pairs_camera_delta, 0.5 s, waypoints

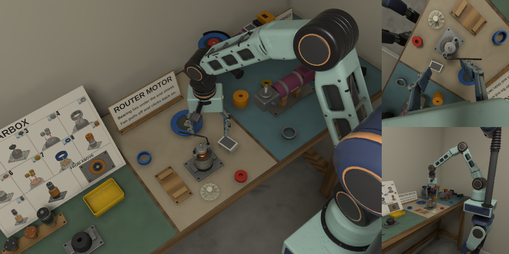R 57 11 1230, 11 60 80, -99 3 12, 88. Base. Camera 1118, -10 -60 -80

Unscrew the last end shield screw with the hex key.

position x=+25 y=+76 z=-61 rotation rx=+1.5 ry=+7.4 rz=+11.0 | base forward=+0 left=+0 turn_left=+0.0
